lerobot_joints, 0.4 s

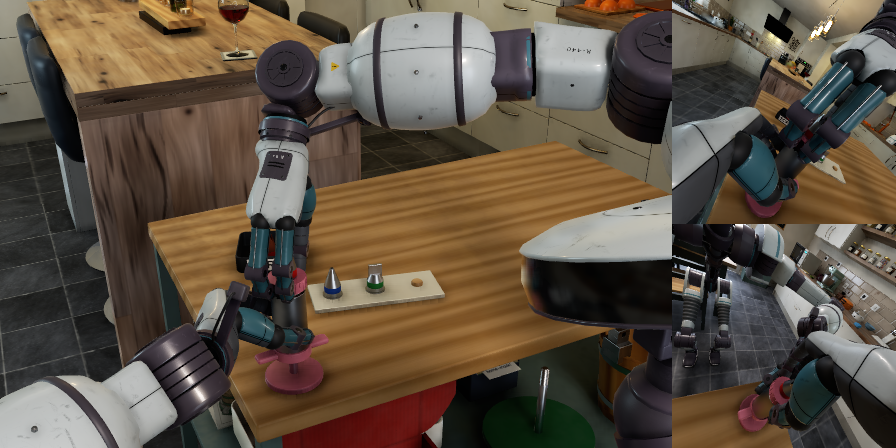R joints 154 15 -110 78 -25 82 92, 692 101 161, 0 0 -100, -77 64 0, 47, tips 22 22 154, 31 89 155, 5 89 155. L joints 113 70 -79 133 39 -35 124, 695 107 85, 22 -86 -47, -97 -25 0, 39, tips 21 -26 153, 30 -85 155, 5 -85 154. Torso joints 273. Camera -120 368 647, 83 -34 -44, -39 -92 -3
{"right_j1.pos": 153.8, "right_j2.pos": 15.3, "right_j3.pos": -110.0, "right_j4.pos": 77.5, "right_j5.pos": -24.5, "right_j6.pos": 82.5, "right_j7.pos": 91.7, "right_grip.pos": 39, "right_thumb_x.pos": 21.9, "right_thumb_y.pos": 22.2, "right_thumb_z.pos": 153.6, "right_index_x.pos": 30.7, "right_index_y.pos": 89.4, "right_index_z.pos": 154.7, "right_middle_x.pos": 5.4, "right_middle_y.pos": 88.9, "right_middle_z.pos": 154.8, "left_j1.pos": 113.0, "left_j2.pos": 70.2, "left_j3.pos": -79.4, "left_j4.pos": 132.5, "left_j5.pos": 38.7, "left_j6.pos": -35.2, "left_j7.pos": 124.3, "left_grip.pos": 33, "left_thumb_x.pos": 21.4, "left_thumb_y.pos": -25.7, "left_thumb_z.pos": 153.2, "left_index_x.pos": 29.8, "left_index_y.pos": -84.6, "left_index_z.pos": 154.5, "left_middle_x.pos": 5.2, "left_middle_y.pos": -85.0, "left_middle_z.pos": 153.8, "t1.pos": 273.2}

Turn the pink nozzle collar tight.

{"right_j1.pos": 149.6, "right_j2.pos": 7.7, "right_j3.pos": -104.7, "right_j4.pos": 68.7, "right_j5.pos": -31.8, "right_j6.pos": 105.6, "right_j7.pos": 64.0, "right_grip.pos": 53, "right_thumb_x.pos": 21.9, "right_thumb_y.pos": 16.4, "right_thumb_z.pos": 153.6, "right_index_x.pos": 29.7, "right_index_y.pos": 99.9, "right_index_z.pos": 154.8, "right_middle_x.pos": 5.4, "right_middle_y.pos": 97.9, "right_middle_z.pos": 154.9, "left_j1.pos": 112.9, "left_j2.pos": 70.3, "left_j3.pos": -79.3, "left_j4.pos": 132.6, "left_j5.pos": 38.4, "left_j6.pos": -35.2, "left_j7.pos": 124.5, "left_grip.pos": 20, "left_thumb_x.pos": 23.9, "left_thumb_y.pos": -58.7, "left_thumb_z.pos": 144.1, "left_index_x.pos": 29.4, "left_index_y.pos": -63.8, "left_index_z.pos": 147.8, "left_middle_x.pos": 6.5, "left_middle_y.pos": -74.5, "left_middle_z.pos": 150.9, "t1.pos": 273.2}
